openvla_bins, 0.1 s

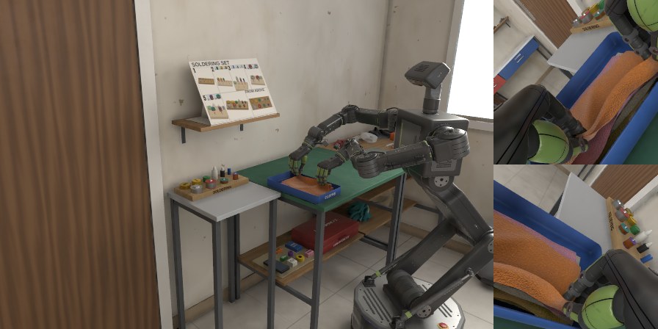R 258 43 2000, -6 96 28, -86 9 -51, 0, tips 16 38 125, 22 51 126, 4 50 126, -13 47 122, -28 49 110. L 355 83 1881, -22 95 23, 93 13 35, 0, tips 15 -37 126, 20 -52 126, 4 -52 127, -13 -47 122, -28 -49 109. Base. Camera 711, 0 -95 -31

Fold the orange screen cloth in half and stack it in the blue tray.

129 127 129 129 129 126 0 128 128 128 128 128 128 128 128 128 128 128 128 128 128 128 129 127 128 129 129 125 0 128 128 128 128 128 128 128 128 128 128 128 128 128 128 128 128 128 128
